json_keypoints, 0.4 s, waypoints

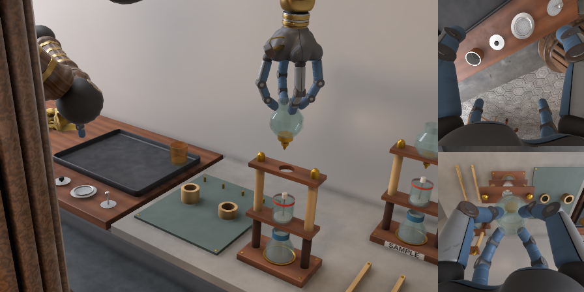R 465 -442 1215, 0 1 -100, 87 49 1, 44, tips 0 -32 178, 32 0 178, 0 32 177, -31 0 177. L 559 332 995, 0 0 -100, 0 -100 0, 195, tips 0 110 179, 110 0 179, 0 -110 179, -110 0 179. Base. Camera -626 -664 1592, 86 31 -41, 35 -94 2
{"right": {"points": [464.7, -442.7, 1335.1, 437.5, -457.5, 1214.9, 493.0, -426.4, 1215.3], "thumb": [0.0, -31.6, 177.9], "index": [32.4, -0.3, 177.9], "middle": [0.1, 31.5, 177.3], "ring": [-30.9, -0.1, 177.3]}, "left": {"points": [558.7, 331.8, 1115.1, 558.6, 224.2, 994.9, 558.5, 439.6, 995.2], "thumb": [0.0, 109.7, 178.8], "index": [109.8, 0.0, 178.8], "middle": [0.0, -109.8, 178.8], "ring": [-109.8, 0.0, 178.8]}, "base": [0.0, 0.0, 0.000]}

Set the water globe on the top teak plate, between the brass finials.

{"right": {"points": [460.6, -454.0, 1276.7, 439.3, -465.7, 1156.6, 482.2, -441.7, 1156.7], "thumb": [0.0, -14.6, 169.3], "index": [6.3, -1.2, 164.3], "middle": [0.5, 6.9, 164.6], "ring": [-7.5, 0.0, 165.4]}, "left": {"points": [560.2, 331.3, 1114.6, 559.9, 223.8, 994.4, 559.9, 439.2, 994.8]}}
